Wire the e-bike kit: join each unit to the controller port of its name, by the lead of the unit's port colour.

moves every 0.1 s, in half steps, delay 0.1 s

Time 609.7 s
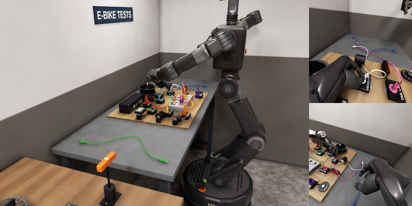C520 R593581742486589457405500531011t515529625i515565626m506544574r490541566l479539560e689508731 L525632688566575511515502401000t515458622i517450623m507455563r490457556l478458551e521575589

L499506497t503478490i504521489
Lt500501502i499498502m499502512r501503510l501503509
Lt500500502
Li499500501
Lt501493498i501507498m500499502l500500502
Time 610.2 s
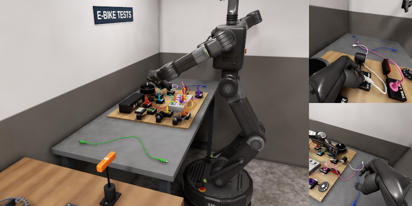C520 R593581742486589457405500531011t515529625i515565626m506544574r490541566l479539560e689508731 L525633688566575511515502401000t514460624i516447626m506457574r491460565l479461559e521576589

Lt503480492i504520492m500500498r499499498l500499498
Lt504474488i505526487m500500497r500500497l501500497
Lt502483493i503517492m500500497r500500497l501499497
Lt502492497i502507497m500500497r500500497l501499497
Lt501498499i500501499m501500497l500500498
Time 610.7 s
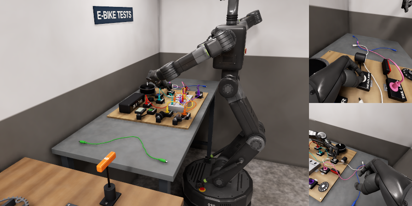C520 R593581742486589457405500531011t515529625i515565626m506544574r490541566l479539560e689508731 L525633688566575511515502401000t514458624i518449625m506457571r490460562l479460556e521576589

Lt501501499i499499500m500500499
Lt500507500i498493501m500500502r500500502l500500502
Lt500513500i498488500m500500505l500501503
Lt500512500i498488500
Lt501508500r500500502l500500502
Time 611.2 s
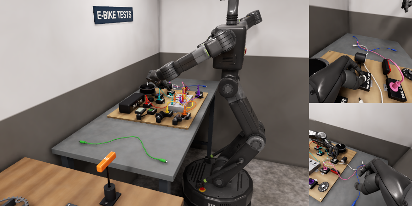C520 R593581742486589457405500531011t515529625i515565626m506544574r490541566l479539560e689508731 L524633688566575511515502401004t514467624i516440626m506457573r490460563l479461557e521576589

Lr500500502l500500502
Lr500500502
Lr500500502
Lt500500501
Lt500499501
R484502502503492499500 L489482495
R465510506508482498500 L475460494
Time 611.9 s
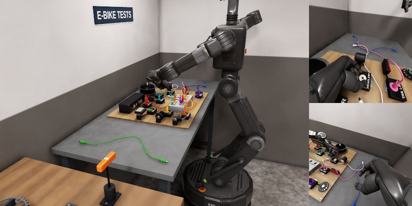C520 R592581743487589457404500529011t515529625i515565626m506544574r490541566l479539560e688509732 L524632688566575511515502401011t515472625i515434626m506457574r490460566l478461559e521576589

R442520513515472495500 L462432485500498500500
R424526518521464497500 L458412473500496500500
R410530521525454497500 L458392454499492502500e464436434
R400534522529448500500 L465380437499488502500e465426411
R395536523529446502500 L469380416499484502500e473426394
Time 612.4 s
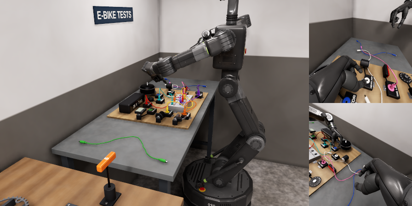C520 R575588748501596471400500497011t515529625i515565626m506544574r490541566l479539560e671520750 L515611680564576514520501402011t515471625i515434626m506457574r490460566l478461559e514563577

R397536524530446505500 L468392401499484502500e488434385
R399536523528444508500 L462408385498484503500e502440378
R402536523528444511500 L459426376498484503500e515452381
R409538520527444513500 L454444368499484502500e528464382
R415536517528444516500 L453456363499484502500e538470386
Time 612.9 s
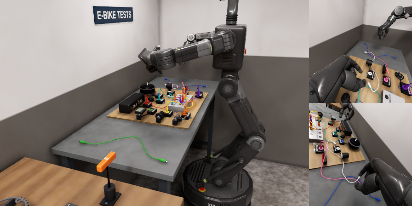C520 R550598755502600495412500452011t515529625i515565626m506544574r490541566l479539560e645543760 L505590654559578522534501406011t515471625i515434626m506457574r490460566l478461559e515550548

R433536512525446516500 L454466361499484502500e544472395
R448536507523446520500 L453470358498484503500
R479536496521444523500 L453470358498486503500
R511538483520444525500 L453470358498486503500
R518548483517444525500 L452472360497486501500
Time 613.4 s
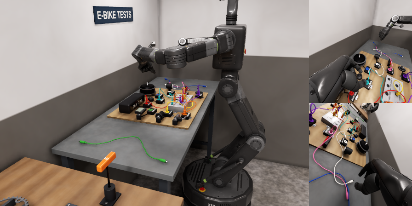C520 R540608756484598511443500418011t515529625i515565626m506544574r490541566l479539560e634552760 L493583620553580529547501412011t515471625i515434626m506457574r490460566l478461559e527544525

R501556491514446526500 L453472363497484501500
R473570502512444526500 L451472362498484503500e547474449
R453576510509444527500 L451472362498484503500
R445574515506448528500 L455474371498486503500
R444568516504454524500 L459478386497488501500
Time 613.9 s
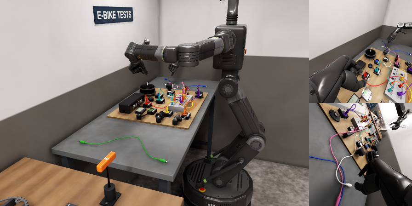C520 R533624756459591506485499401011t515529625i515565626m506544574r490541566l479539560e624564757 L481576588547581535558501419011t515471625i515434626m506457574r490460566l478461559e538540513

R455554514503462521500 L470482407497490501500
R467538510502472516500 L478484431497492501500
R483522508501484510500 L488488456
hold
hold
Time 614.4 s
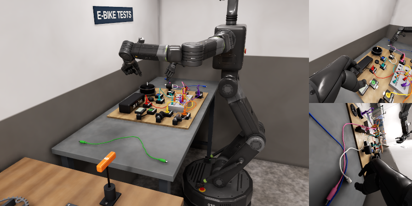C520 R525633758449586496506499400011t515529625i515565626m506544574r490541566l479539560e610570751 L475574572545582536563500422011t515471625i515434626m506457574r490460566l478461559e541539511

R502498501
hold
hold
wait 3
R504496500 L503498502
R506496502 L505498503
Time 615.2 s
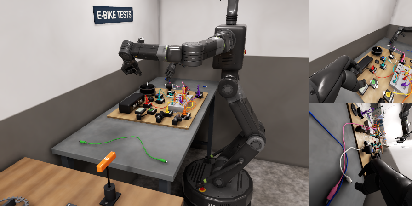C520 R525633758449586497506500400011t515529625i515565626m506544574r490541566l479539560e610570751 L476574573545582536563500422011t515471625i515434626m506457574r490460566l478461559e541539511

hold
hold
hold
R504510500499500509500
R505520503500500519500
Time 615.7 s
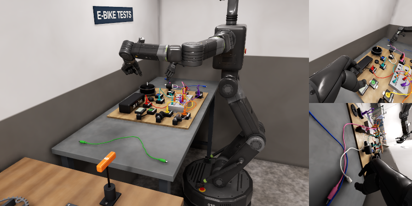C520 R525633758447585497506500400011t515529625i515565626m506544574r490541566l479539560e611571751 L476574573545582536563500422011t515471625i515434626m506457574r490460566l478461559e541539511

R507528504498500525500
R507526504497500527500 L503496499
R508528503496500528500
R508528503497500527500e513520491
R505528503497500527500
